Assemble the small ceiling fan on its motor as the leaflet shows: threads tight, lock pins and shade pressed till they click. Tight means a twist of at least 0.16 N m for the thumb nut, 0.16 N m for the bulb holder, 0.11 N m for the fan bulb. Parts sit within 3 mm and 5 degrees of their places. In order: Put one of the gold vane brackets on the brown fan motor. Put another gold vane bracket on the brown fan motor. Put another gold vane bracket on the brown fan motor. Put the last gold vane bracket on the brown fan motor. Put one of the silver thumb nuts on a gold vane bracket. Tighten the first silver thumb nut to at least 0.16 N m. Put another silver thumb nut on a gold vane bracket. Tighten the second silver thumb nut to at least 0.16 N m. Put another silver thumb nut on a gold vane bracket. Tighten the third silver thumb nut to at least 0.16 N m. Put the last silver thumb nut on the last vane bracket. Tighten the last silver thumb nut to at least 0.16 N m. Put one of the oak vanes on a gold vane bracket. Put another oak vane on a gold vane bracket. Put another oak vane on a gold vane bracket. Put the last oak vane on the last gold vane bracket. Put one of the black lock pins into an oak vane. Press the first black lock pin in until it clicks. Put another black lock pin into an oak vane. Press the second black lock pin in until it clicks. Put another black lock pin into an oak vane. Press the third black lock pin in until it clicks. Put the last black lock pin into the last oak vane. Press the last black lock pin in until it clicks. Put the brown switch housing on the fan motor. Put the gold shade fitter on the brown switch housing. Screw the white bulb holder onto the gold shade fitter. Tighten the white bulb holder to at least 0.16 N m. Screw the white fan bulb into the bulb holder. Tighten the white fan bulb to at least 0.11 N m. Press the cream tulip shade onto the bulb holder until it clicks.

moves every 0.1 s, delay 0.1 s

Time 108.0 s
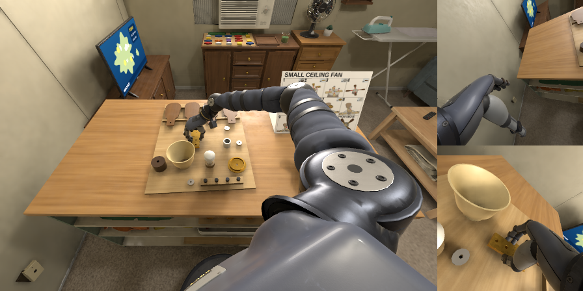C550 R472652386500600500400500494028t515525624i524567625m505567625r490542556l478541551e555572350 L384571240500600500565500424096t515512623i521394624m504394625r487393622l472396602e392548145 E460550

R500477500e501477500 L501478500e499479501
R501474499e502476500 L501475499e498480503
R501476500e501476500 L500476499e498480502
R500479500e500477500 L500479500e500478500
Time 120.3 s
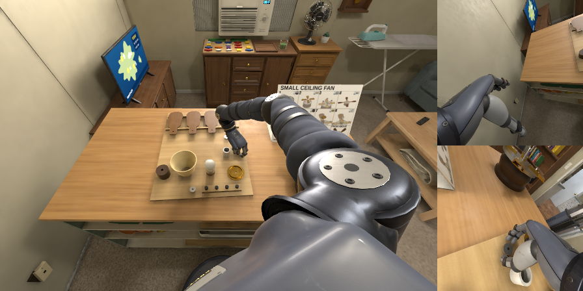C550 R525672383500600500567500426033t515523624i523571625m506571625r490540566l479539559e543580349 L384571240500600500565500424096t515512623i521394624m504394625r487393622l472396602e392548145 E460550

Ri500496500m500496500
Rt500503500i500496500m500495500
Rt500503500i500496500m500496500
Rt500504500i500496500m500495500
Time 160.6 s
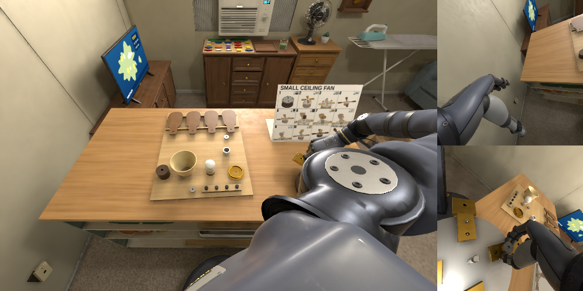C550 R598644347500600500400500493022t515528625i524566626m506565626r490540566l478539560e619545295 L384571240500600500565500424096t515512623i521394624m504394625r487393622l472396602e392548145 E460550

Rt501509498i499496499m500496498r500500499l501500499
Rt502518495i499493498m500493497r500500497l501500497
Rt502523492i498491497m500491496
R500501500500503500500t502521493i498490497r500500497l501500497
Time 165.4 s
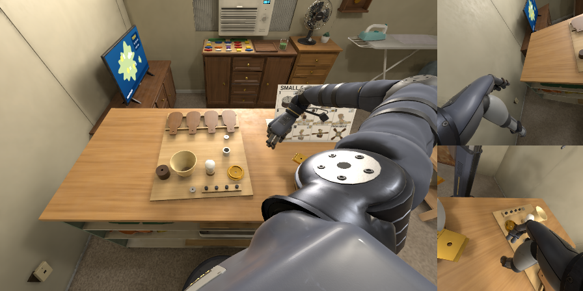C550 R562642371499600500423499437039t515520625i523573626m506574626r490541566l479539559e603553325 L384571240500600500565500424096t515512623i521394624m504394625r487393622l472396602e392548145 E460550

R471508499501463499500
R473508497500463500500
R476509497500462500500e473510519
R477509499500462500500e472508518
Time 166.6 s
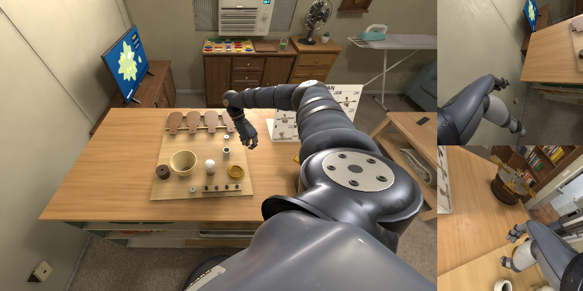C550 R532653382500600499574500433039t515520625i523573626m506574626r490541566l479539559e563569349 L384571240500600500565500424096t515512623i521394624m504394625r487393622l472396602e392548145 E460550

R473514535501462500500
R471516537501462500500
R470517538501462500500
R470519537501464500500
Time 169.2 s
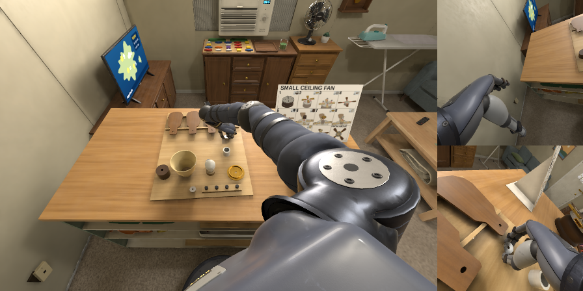C550 R511673409500600501598500521020t515528624i524563626m506563625r490540564l479539558e526584346 L384571240500600500565500424096t515512623i521394624m504394625r487393622l472396602e392548145 E460550

Rt502518495i498490497m499492497r500500497l501501498
Rt502519494r500500497l500500498
Rm499491496r500500497l500500498
R500499500t502520494m500491496l500500498
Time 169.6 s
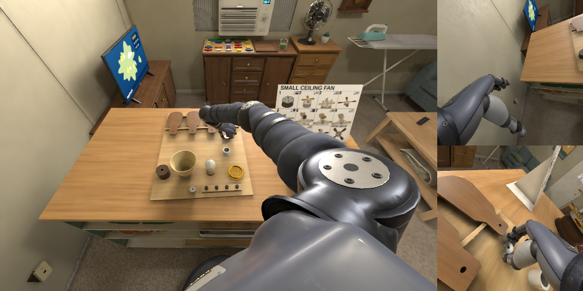C550 R511673409500600501598500521020t515528624i524563626m506563625r490540561l479540555e526584346 L384571240500600500565500424096t515512623i521394624m504394625r487393622l472396602e392548145 E460550

R500486500i498489496r500501497l500501498
R500473501l500501498
R500467501
R500471500t501517495i499491497m500493497r499501499l500501499
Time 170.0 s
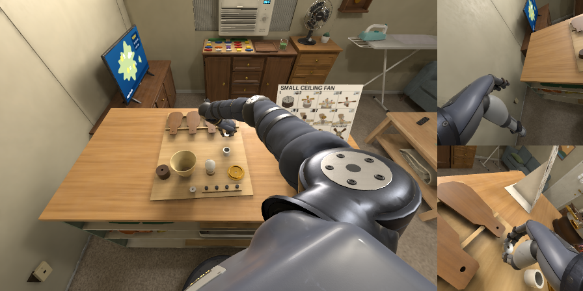C550 R511666409500600501598499521019t515528624i523563625m506562625r491541557l479541552e530579349 L384571240500600500565500424096t515512623i521394624m504394625r487393622l472396602e392548145 E460550

R501483500t501515496m500494498l500501499
R500495500t501514497i499492498r499501499
Rr500501499
Rt501515496
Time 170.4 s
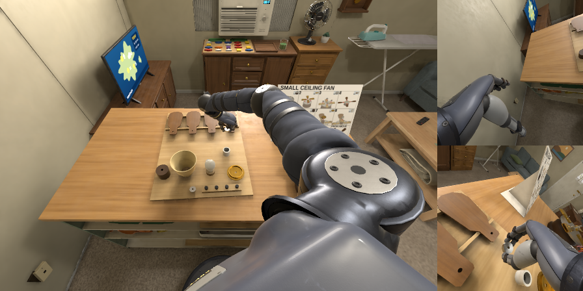C550 R511658409500600501598500521020t515528624i524563625m506563625r490542556l478542551e535574351 L384571240500600500565500424096t515512623i521394624m504394625r487393622l472396602e392548145 E460550

B500500499
B500500492
B500500479
R502501500 L501501501 B500500464
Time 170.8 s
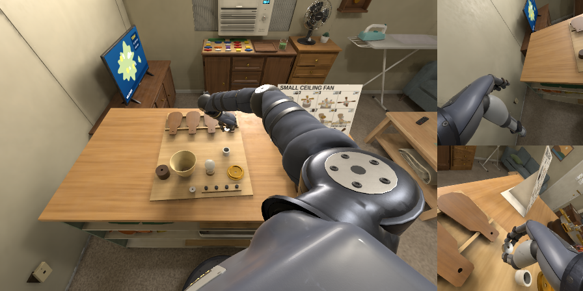C550 R511658409500600501598500522020t515528624i524563626m506563626r490542556l478542551e535574351 L384571240500600500565500424096t515512623i521394624m504394625r487393622l472396602e392548145 E460550

B500500451
R503502501 B500500440
L501501502 B500500433
R502501500 B500500428
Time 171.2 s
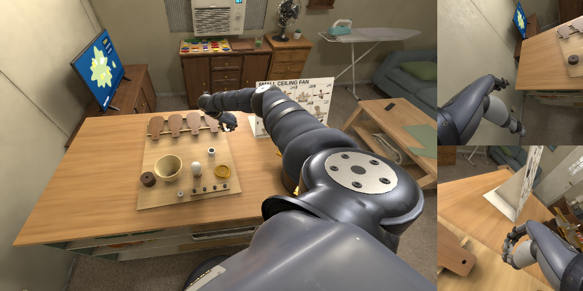C550 R511658409501600500598499521020t515528624i524563626m506563626r490542556l478542551e535574351 L384571241500600500565500424096t515512623i521394624m504394625r487393622l472396602e392548145 E460550

B500500427
B500500429
B500500435
B500500443
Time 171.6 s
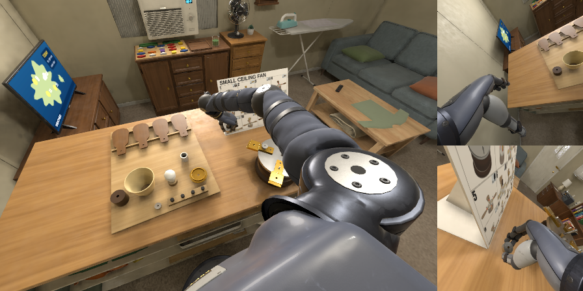C550 R512658409500600500598500522020t515528624i524563626m506563626r490542556l478542551e535574351 L384571241500600500565500424096t515512623i521394624m504394625r487393622l472396602e391548145 E460550

B500500454
R499500499 B500500467
R498500499 L499501498 B500500481
L499501497
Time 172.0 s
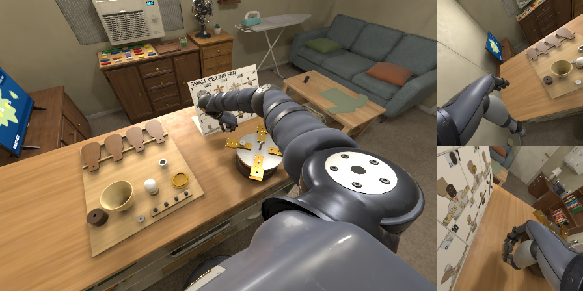C550 R512658409500600500598500522020t515528624i524563626m506563626r490542556l478542551e535573351 L384571241500600500565500424096t515512623i521394624m504394625r487393622l472396602e391548145 E460550

R497500499
hold
hold
R501501501
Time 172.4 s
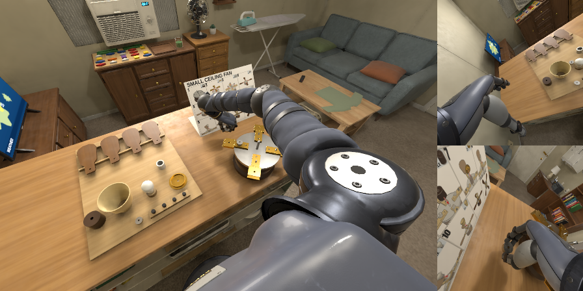C550 R511658409500600501598500521020t515528624i524563626m506563626r490542556l478542551e535574351 L384571240500600500565500424096t515512623i521394624m504394625r487393622l472396602e392548145 E460550

hold
hold
hold
R507490496500495500500
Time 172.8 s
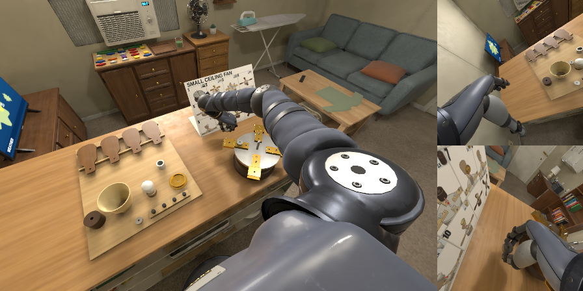C550 R511658409500600500598500521020t515528624i524563626m506563626r490542556l478542551e535574351 L384571240500600500565500424096t515512623i521394624m504394625r487393622l472396602e392548145 E460550

R516479492500490500500
R529474488500483500500t502515495i499491497r500501500
R537474483500476500500t502518494i498490496m500492496
R544475478499472500500t502520493i498489496m500491496
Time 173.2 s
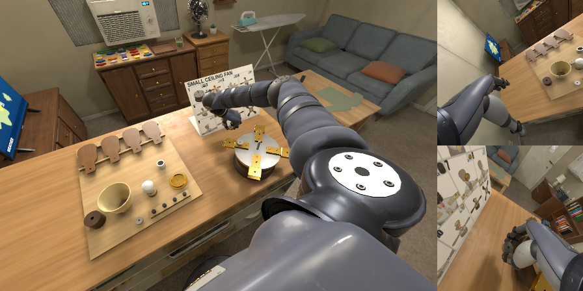C550 R518651406501600501593499536020t515528624i524563626m506563626r490543556l478542551e550566352 L384571240500600500565500424096t515512623i521394624m504394625r487393622l472396602e392548145 E460550

R546476475499470501500t502520494
R546480475499469500500
R545484476500469500500
R535493481500476500500
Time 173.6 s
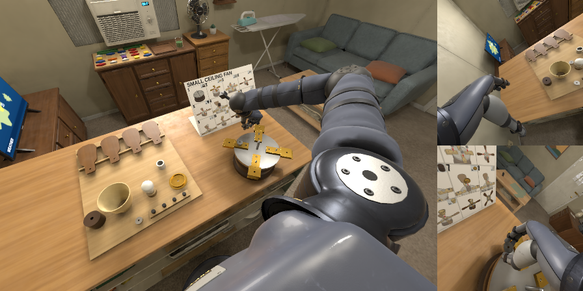C550 R537640396500600500569499572019t515528624i524563625m507562625r490543556l478542551e583557342 L384571240500600500565500424096t515512623i521394624m504394625r487393622l472396602e392548145 E460550

R522502487500485500500
R511506494499492500500
R506505498499496500500t502515496i499491498m499494498
R503503499500498500500t502514496i499492498m499495498
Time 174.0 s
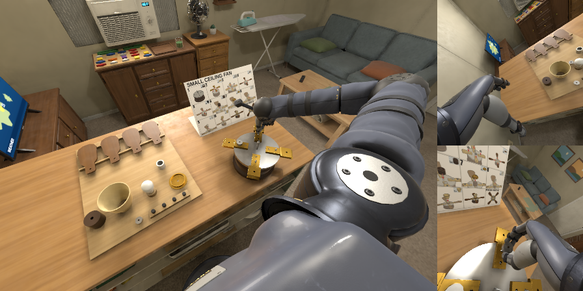C550 R548639391500600500548500588019t515528624i524563625m507562625r490543556l478542551e598555331 L384571241500600500565500424096t515512623i521394624m504394625r487393622l472396602e391548145 E460550

hold
hold
hold
hold
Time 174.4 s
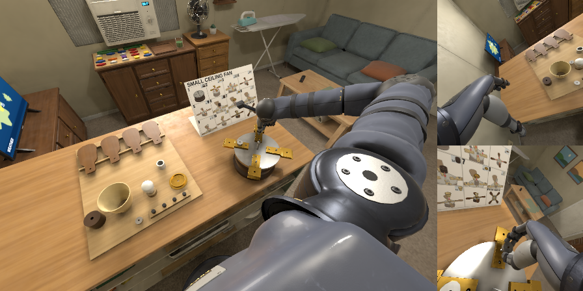C550 R549639390500600500546500589020t516528624i524563626m506563625r490543556l478542551e599555329 L384571240500600500565500424096t515512623i521394624m504394625r487393622l472396602e392548145 E460550

hold
R499503499
R499504498
R499504499
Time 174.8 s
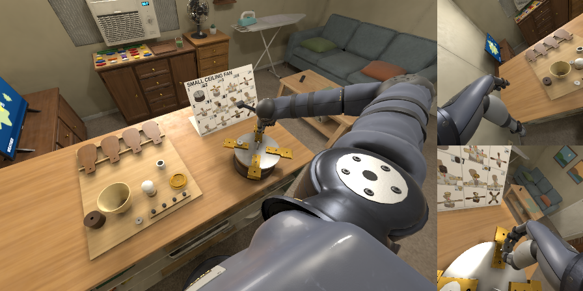C550 R549640390500600500546500589020t516528624i524563626m506563625r490543556l478542551e599555329 L384571240500600500565500424096t515512623i521394624m504394625r487393622l472396602e392548145 E460550

R500504500
R500506500
R500506500
R500504500
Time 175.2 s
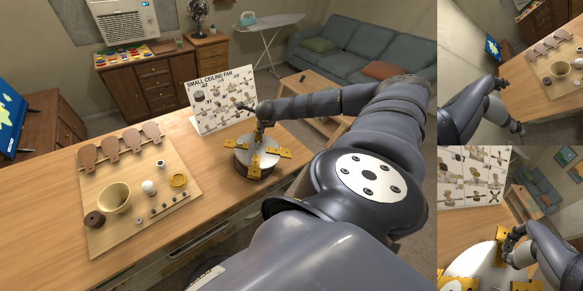C550 R549641390500600500546500589020t516528624i524563626m506563625r490543556l478542551e598555330 L384571240500600500565500424096t515512623i521394624m504394625r487393622l472396602e392548145 E460550

hold
hold
Rt500514496i498491497
R500502499
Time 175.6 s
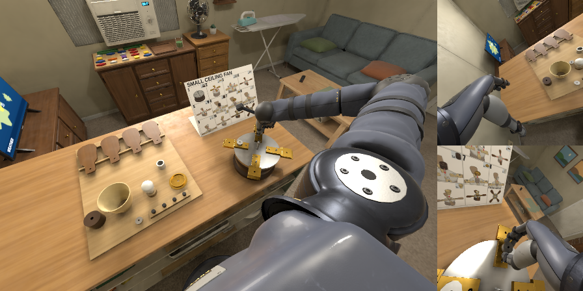C550 R549642390500600500546500589020t516528624i524564626m506563625r490543556l478542551e598555330 L384571240500600500565500424096t515512623i521394624m504394625r487393622l472396602e392548145 E460550

R500504499
R500505500500503500500
R500504500499521500500
R500502500499540500500
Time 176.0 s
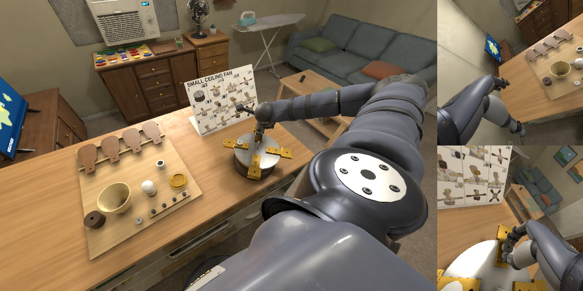C550 R549643390500600501548500588019t515529624i524564625m506563625r490543556l478542551e597556331 L384571240500600500565500424096t515512623i521394624m504394625r487393622l472396602e392548145 E460550

R499502500500549500500
R500501500500550499500t501516496i498490497m500494498e466503524
R500501500500550500500t502515496
R501501501500550500500t502514496i499491497m500495498
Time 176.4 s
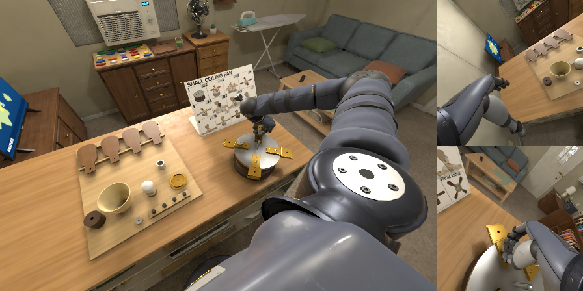C550 R549644390500600500592500540019t514529624i524563625m506562625r490543556l478542551e585558341 L384571240500600500565500424096t515512623i521394624m504394625r487393622l472396602e392548145 E460550

R501501500499550500500t503516495m500494497
R501501501499550500500t504519495i499490497m500493497
R501501501500550500500t504521494i498489497m500493497
R501501501500550500500
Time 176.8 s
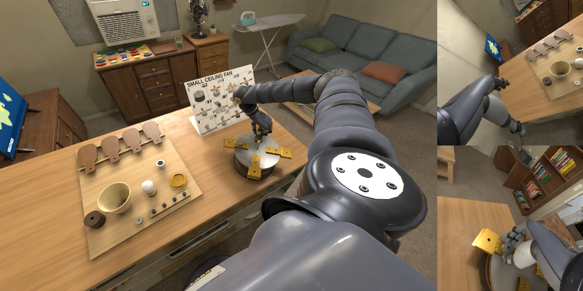C550 R549644390500600500594500466019t514528624i524562625m506562625r490543556l478542551e573561347 L384571240500600500565500424096t515512623i521394624m504394625r487393622l472396602e392548145 E460550

R502501501500551500500e486505504
R502501501500551500500
R503501501500550500500
R503501501500550500500
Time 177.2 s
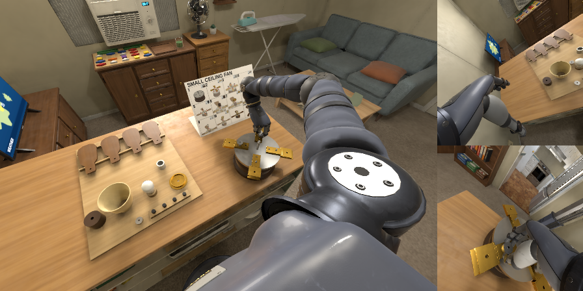C550 R548644390500600500545500411019t514529624i524563625m506562625r490543556l478542551e566564349 L384571240500600500565500424096t515512623i521394624m504394625r487393622l472396602e392548145 E460550

R503501500501550500500
R503501500501550500500t505520494
R504501500501550500500
R504501500501551500500
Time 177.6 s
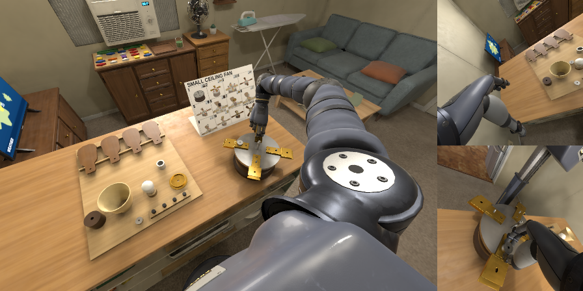C550 R548644390500600499472500404019t514529624i524563626m506562625r490543556l478542551e571567347 L384571240500600500565500424096t515512623i521394624m504394625r487393622l472396602e392548145 E460550

R504501499501551500500
R504501499501547501500t504515496i498491497m500494498
R504501499501529501500t502505499i499497499m500498499
R503501499501511500500t500499500i500501500m500501500
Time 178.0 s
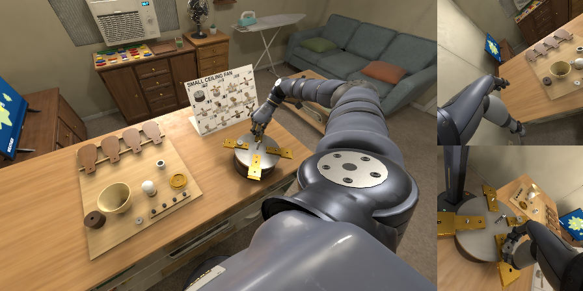C550 R549644390500600499415500448019t514529624i524563626m506562625r490543556l478542551e587563339 L384571240500600500565500424096t515512623i521394624m504394625r487393622l472396602e392548145 E460550

Rt500498500i500502500m500501500
Rt501497500i500503500m500503500
Rt501496500i500504500m500503500
Rt501494500i500507500m500508499r500498503l500498504
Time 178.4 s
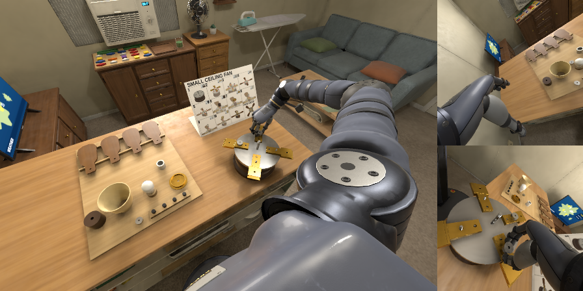C550 R549644390500600500410500457024t513526624i524566626m506565626r490543556l478542551e589562337 L384571240500600500565500424096t515512623i521394624m504394625r487393622l472396602e392548145 E460550

Rt501496500m500508499r500499503l500499503
Rt501498500m500505500r500498506l501498506
Rm500501500l500500503
Rm500499500l500500503
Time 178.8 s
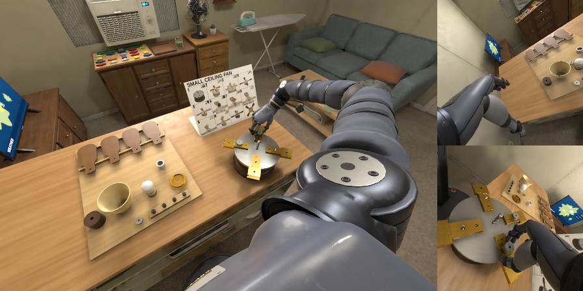C550 R549644390500600500410500456037t514521624i524572626m506574625r490542560l478540555e589562337 L384571240500600500565500424096t515512623i521394624m504394625r487393622l472396602e392548145 E460550

Rm500499500r500500502l500500502
Rr500500502
Rr500500502
Rr500500502l501500501
R500500500500496500500
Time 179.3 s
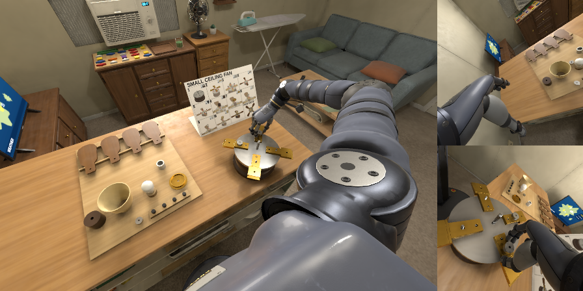C550 R549644390500600500410500456037t515521624i524572626m506573625r490541565l478540558e589562337 L384571240500600500565500424096t515512623i521394624m504394625r487393622l472396602e392548145 E460550

R499500500500477500500
R498500499500456500500l500499501
R498501500499445500500e456509523
R499501501499443499500
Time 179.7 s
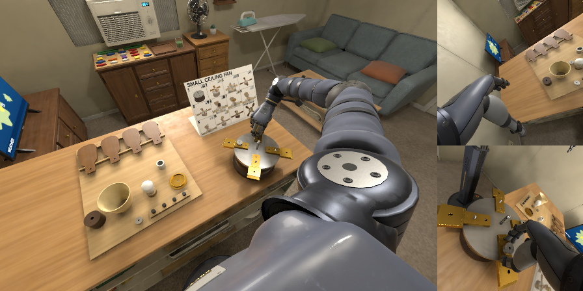C550 R549644390499600500437500422037t515521624i524573626m506573625r490541566l479539560e582565342 L384571240500600500565500424096t515512623i521394624m504394625r487393622l472396602e392548145 E460550

R499500501500444499500
R500500499500444499500
R501500499500443499500
R501501500500443499500
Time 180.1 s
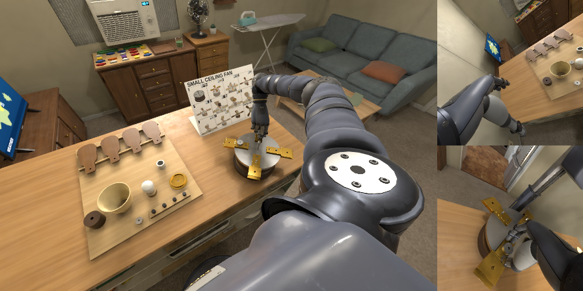C550 R549643390500600500516500401037t515521624i524573626m506573625r490541566l479539560e569566348 L384571240500600500565500424096t515512623i521394624m504394625r487393622l472396602e392548145 E460550

R500501501500443499500
R499501501500444499500
R500501500500444499500e516487495
R500501500500444500500
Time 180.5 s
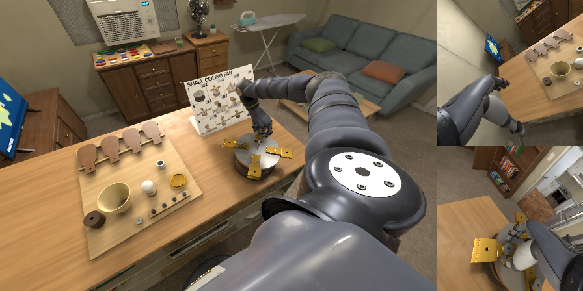C550 R549643390500600500585500447037t515521624i524573626m506573625r490541566l479539560e570563348 L384571240500600500565500424096t515512623i521394624m504394625r487393622l472396602e392548145 E460550

R500500499500445500500
R500500499500445500500
R500501500500444500500
R500502500500444500500
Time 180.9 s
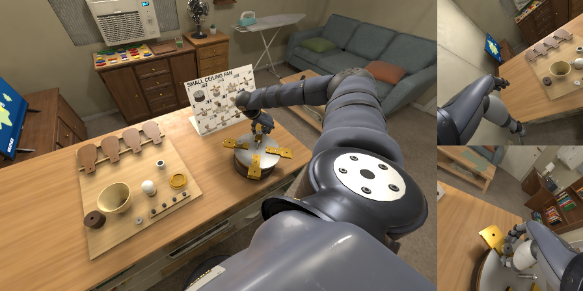C550 R549643390500600500596500528037t515521624i524573626m506573625r490541566l479539560e580558343 L384571240500600500565500424096t515512623i521394624m504394625r487393622l472396602e392548145 E460550

R499501500501445500500
R500501500501449500500t500504500i500495500m500496500
R501501500501468500500t500505500i500494500
R501501500500488500500i500494499m500495500
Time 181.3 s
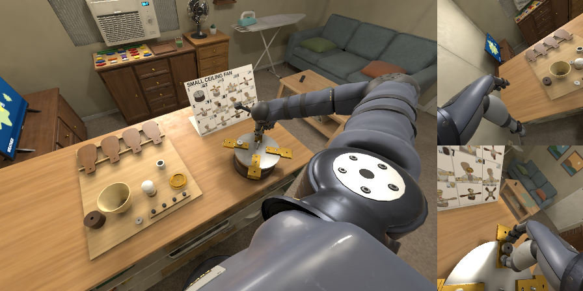C550 R549643390501600500550499587032t515523624i524570626m506571625r490541566l479539560e595556333 L384571240500600500565500424096t515512623i521394624m504394625r487393622l472396602e392548145 E460550

Rt500504500i500494499m500495500
R499501501500501501500t500504500i500494500m500495500
Rt500504500i500496500m500495500
Rt500499500i500501500m500495500
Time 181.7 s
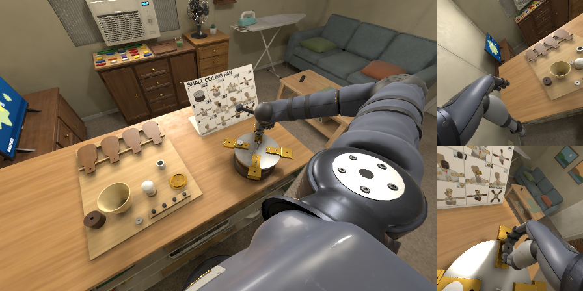C550 R549643390500600500546500589022t515527624i524563626m506565625r490541566l479539560e598556331 L384571240500600500565500424096t515512623i521394624m504394625r487393622l472396602e392548145 E460550

Rt501507498i499497499m500497499l500500499
Rt501515496i499493498m499495497r500500497l501500497
Rt501515496m499495497
R501501500500504500500r500500497l501501497
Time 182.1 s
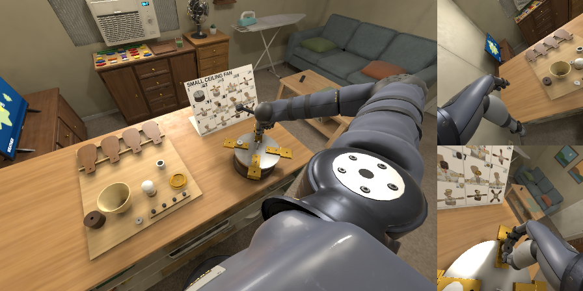C550 R549643390500600500546500589020t515529624i524563625m506564625r490541564l479539558e597556331 L384571240500600500565500424096t515512623i521394624m504394625r487393622l472396602e392548145 E460550

R501501500500523500500t501514496i499493498m500493498r500500497l501500497
R501501500500544500500l501500498e470503526
R501502501500554500500i498492498r500500497l500500498
R501501501499556499500t501515496m500493497r500500497l500500498
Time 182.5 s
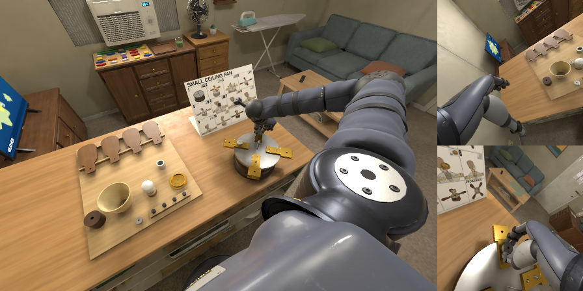C550 R549643390499600501579500561019t515529624i524562625m506564625r490540561l480539555e591556336 L384571240500600500565500424096t515512623i521394624m504394625r487393622l472396602e392548145 E460550

R501501500499556499500t502518495m500492497l500500498
R501502499499556500500t503520494i499492497r500501498l500501498
R501502499500556500500i499491497r499501498
R501502499500556500500m499491496e476508510
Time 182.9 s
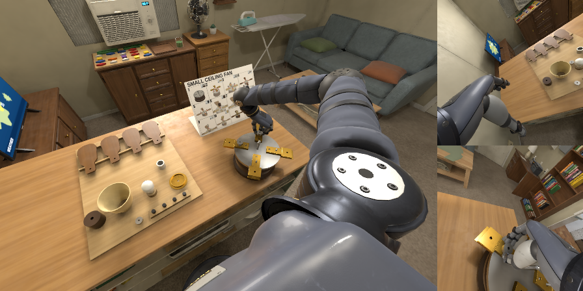C550 R549643390500600500598500481019t514528624i524561625m507563625r491541558l479540552e577560345 L384571240500600500565500424096t515512623i521394624m504394625r487393622l472396602e392548145 E460550

R501502499500556500500r499501499l500501499
R501501499500555500500
R501502499500555501500
R501502499500556501500m500492497r500501499l500501499
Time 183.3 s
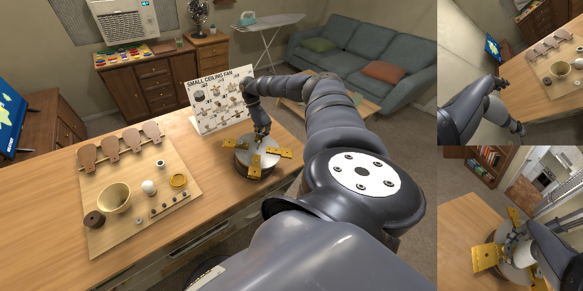C550 R549643390501600500552500414019t515528624i524561625m506563625r490542557l478541551e568563348 L384571240500600500565500424096t515512623i521394624m504394625r487393622l472396602e392548145 E460550

R501502499500556500500
R501502500500555500500
R501502500500555501500
R501502500501556501500e538492483
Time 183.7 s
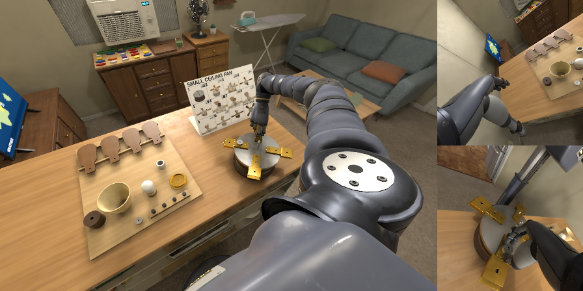C550 R549643390501600499471499404019t514528624i524561625m506563625r490543556l478542551e570567347 L384571240500600500565500424096t515512623i521394624m504394625r487393622l472396602e392548145 E460550

R501502500501556500500
R501502500501552500500t502515496i498494498m500494498
R501501500501533501500t501505499i499498499m500498499
R501501500501512501500t500499500i500501500m500501500
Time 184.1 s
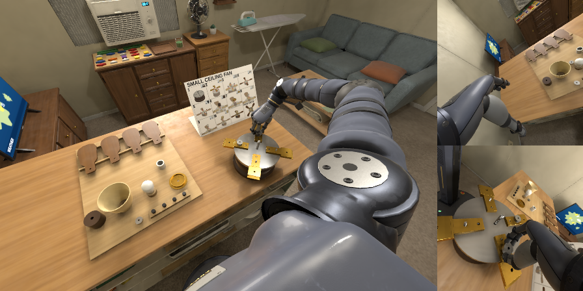C550 R549643390500600499412500452019t514529624i524562625m506564625r490543556l478542551e586563339 L384571241500600500565500424096t515512623i521394624m504394625r487393622l472396602e392548145 E460550

Rt501497500i501502500m500501500
Rt501496500i500503500m500502500
R500502500t501496500i500504500m500503500
R500502500500500500500t501495500i500508500m500506500r500500503l500498504
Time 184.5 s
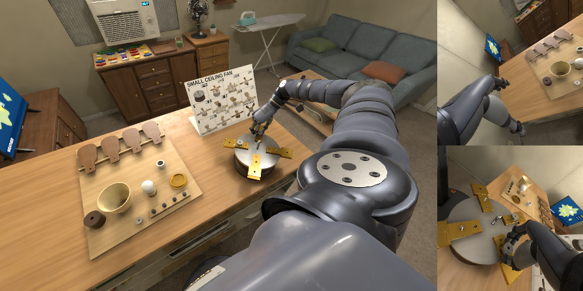C550 R549643390500600500410500456026t514525624i524565625m506567625r490543556l478542551e589562337 L384571240500600500565500424096t515512623i521394624m504394625r487393622l472396602e392548145 E460550

R500501500r500499504l500499503
Ri500504500r500498507l501498506
Rr500499504l501499502
Rr500500504l500500502
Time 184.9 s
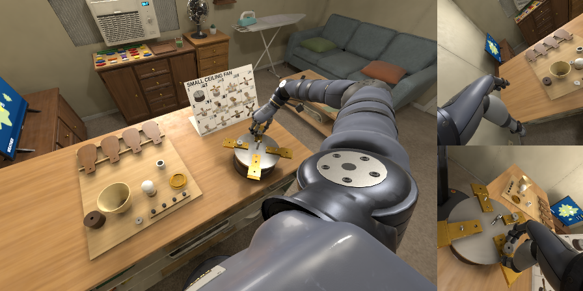C550 R549643390500600500410500456036t515521624i524572625m506572625r490541562l478540555e589562337 L384571240500600500565500424096t515512623i521394624m504394625r487393622l472396602e392548145 E460550

Rr500500502l500500502
Rr500500502
Rr500500502
Rl501500502
R500501500500496500500r500499501
R500502500500476500500
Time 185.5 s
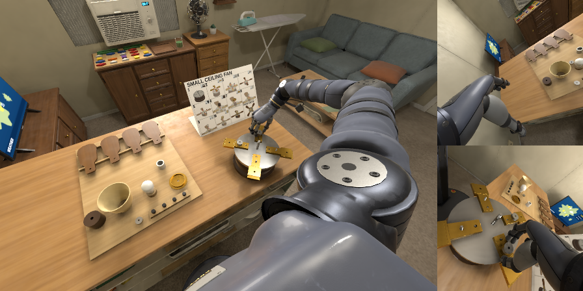C550 R549643390500600500410500456036t515521624i524572625m506572625r490541565l478539558e589562337 L384571240500600500565500424096t515512623i521394624m504394625r487393622l472396602e392548145 E460550

R500502500501456500500
R499502501500446499500
R499501500500444499500e460504520
R499500500500443499500
